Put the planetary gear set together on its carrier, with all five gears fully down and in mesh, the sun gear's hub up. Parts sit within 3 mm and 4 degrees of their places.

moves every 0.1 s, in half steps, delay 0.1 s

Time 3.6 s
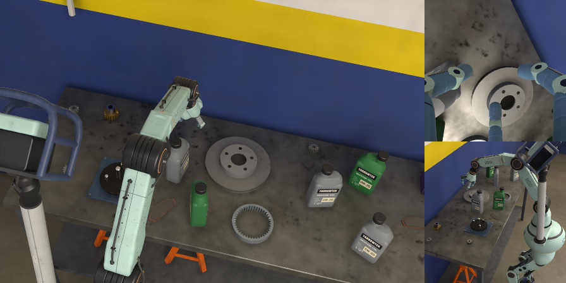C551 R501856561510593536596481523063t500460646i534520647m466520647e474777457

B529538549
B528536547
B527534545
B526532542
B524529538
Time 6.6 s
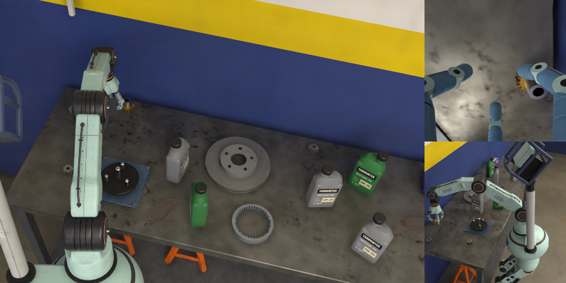C551 R423892601500600500583500555064t500460646i534520647m466520647e428803518

B500501500
B501507500
B504516499
B506522499
B506524499
B505522499
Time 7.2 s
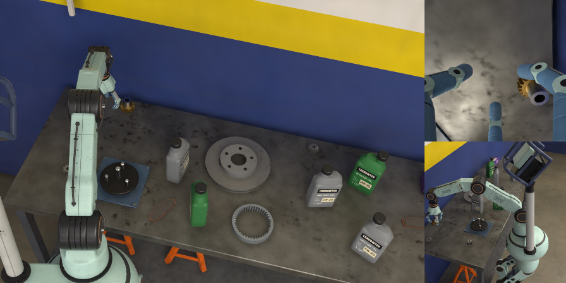C551 R417892602500600500583500555064t500460646i534520647m466520647e422803519

B503514500
hold
hold
hold
hold
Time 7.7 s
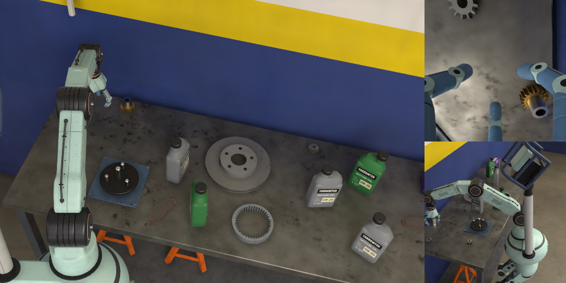C551 R411892603500600500583500555064t500460646i534520647m466520647e416803520

hold
hold
hold
R520482505502488500500
R539462511504472499500
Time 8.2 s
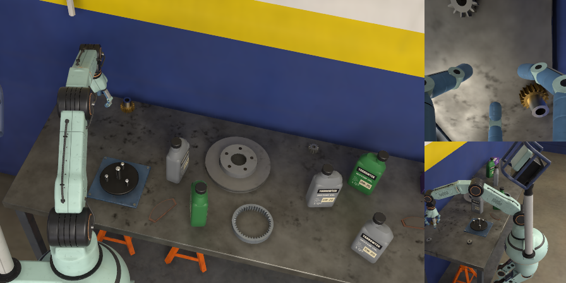C551 R411892603500600500584500555064t500460646i534520647m466520647e416803520

R552452515508458497500
R562454518513448494500
R568466521517442490500
R570488521518440488500
R568514523514444488500
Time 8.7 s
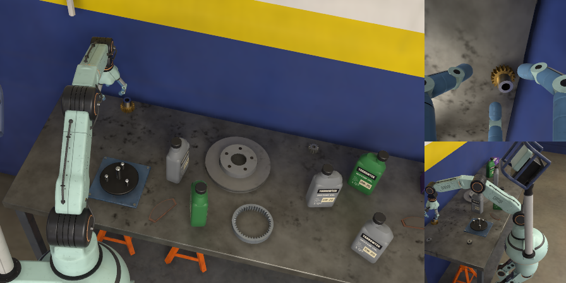C551 R426881608502599511555490583064t500460646i534520647m466520647e422798517

R562538522510452489500
R539546513507470493500
R513540506503488496500
R502524500500496498500
hold
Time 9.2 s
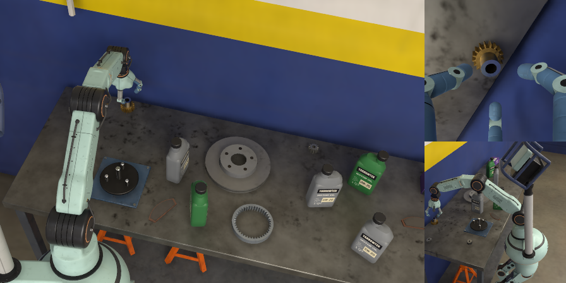C551 R439890613504598520521480596064t500460646i534520647m466520647e427800518

hold
R500500500
R500502500t500504500i496497500m504497500
R498512500
R500522500t500504500i496497500m504497500
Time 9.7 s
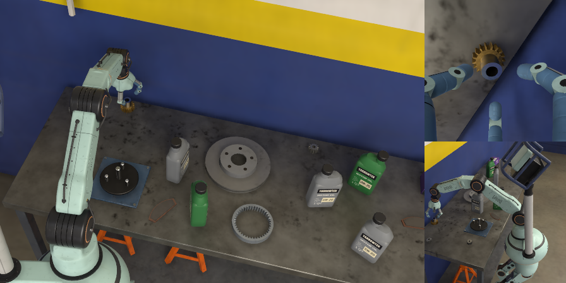C551 R439891613504598520520479596060t500462646i533519647m467519647e427801518

R500532500t500504500i496498500m504497500
R500538500t500504500i496498500m504498500
R500534500t500504500i496498500m504498500
R500524500t500504500i496498500m504498500
R500510500t500504500i496498500m504498500
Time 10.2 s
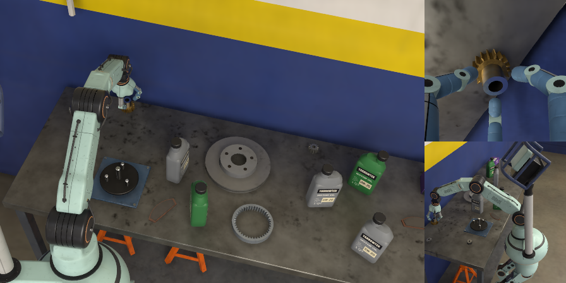C551 R438900613504598520520480596047t500468646i527516647m473515647e427804520

Rt500504500i496498500m504498500
Rt500504500i496498500m504498500
Rt500504500i496498500m504498500
Rt500504500i496498500m504498500
Rt500504500i496497500m504497500
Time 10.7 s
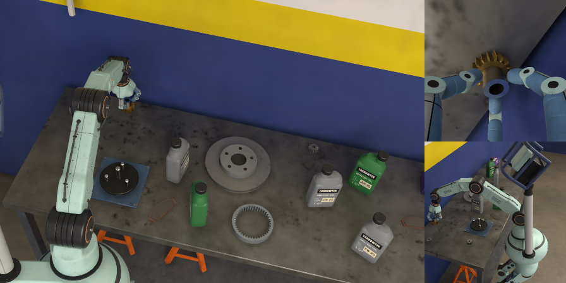C551 R438900613504598520520479596035t500474646i522513647m479513647e427804521

Rt500504500i496497500m504497500
Rt500504500i496497500m504497500
Rt500503499i495498498m505498498
Rt500510495i485492492m515492492
Rt500518491i476487485m523487485
Rt500520490i474485483m526485483
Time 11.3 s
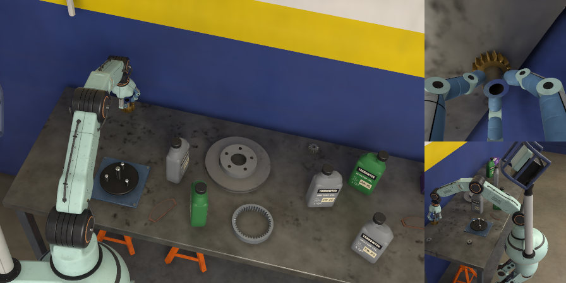C551 R438900613504598520520479596026t500478646i518510646m482510646e427804521

hold
hold
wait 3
R502498500502500500500
hold
Ri475488485
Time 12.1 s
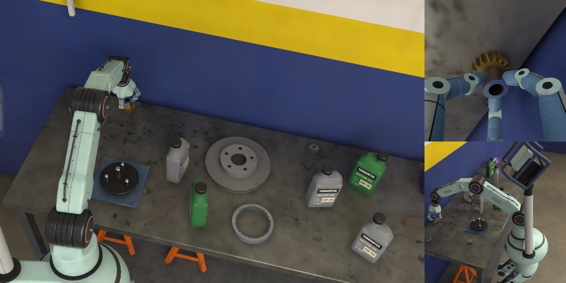C551 R439901613504598521520479596024t500479645i517509646m482510646e427804521

hold
R500492498
R498468498500498500500
R499438492502494498500
R498410467511486495500
